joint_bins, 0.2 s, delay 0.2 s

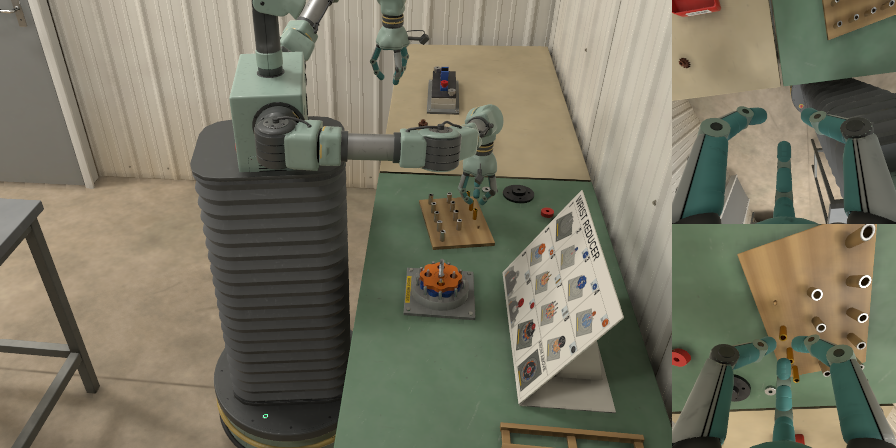R joints 89 11 -101 72 -116 94 77, 566 -28 943, 0 0 -100, -73 68 0, 22, tips 0 -19 147, 17 9 147, -17 9 147. L joints 142 52 -118 124 -90 105 -47, 354 252 1195, 0 0 -100, 23 -97 0, 45, tips 0 31 147, 27 -15 147, -27 -15 147. Torso joints 422. Base. Camera 169 -1532 1965, 0 81 -59, 100 -3 -4

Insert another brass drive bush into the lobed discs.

128 129 128 128 128 128 128 39 128 128 128 128 128 128 128 128 128 128 128 128 128 128 128 128 81 128 128 128 128 128 128 128 128 128 128 128 128 128
